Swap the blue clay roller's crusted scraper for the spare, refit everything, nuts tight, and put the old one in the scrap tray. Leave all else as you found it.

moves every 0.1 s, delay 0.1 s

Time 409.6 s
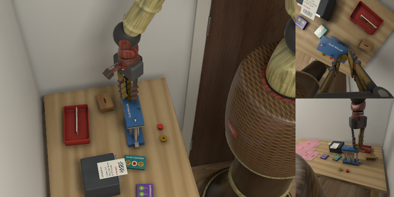C551 R488799492500600500430500572033e544641486

R502499499
hold
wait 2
R503489500500501500503
R505482499500498500500
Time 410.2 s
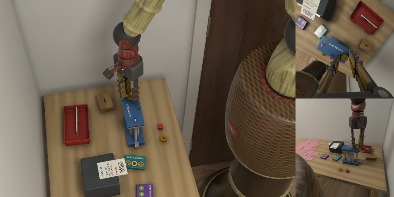C551 R488799492500600500430500572034e544640486

R507484497500485500500
R510493494500470500500
R512497492500459500500
R514497491500454500500
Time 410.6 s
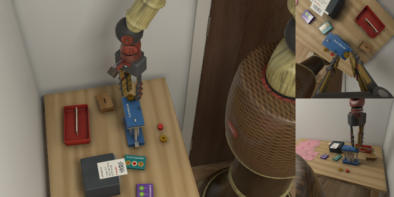C551 R491794491500600500413500549037e548637485

R515497490499452500500
R513495491499452500500
R513493492500452500500
R514493492500451500500
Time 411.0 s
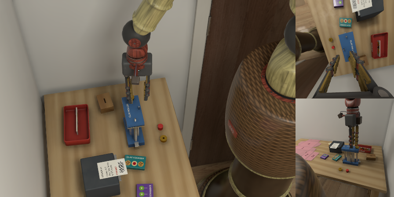C551 R497793487500600500402500483037e552634483

R514493491499451500500
R513495491499452500500
R513499492499452500500
R514505492500451500500
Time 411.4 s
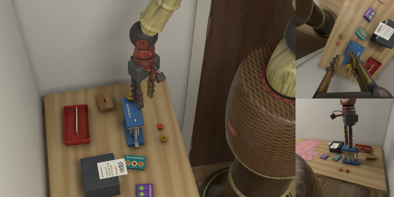C551 R502791484500600500436500423037e555632481

R515514491500451500500
R515522490500451500500
R515528491499452500500
R514530492499452500500
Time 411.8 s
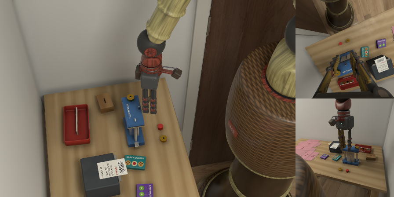C551 R507798480500600500502500400037e552636479

R514530492500452501500
R515529491500451501500
R515529491500451500500
R514529492499452500500
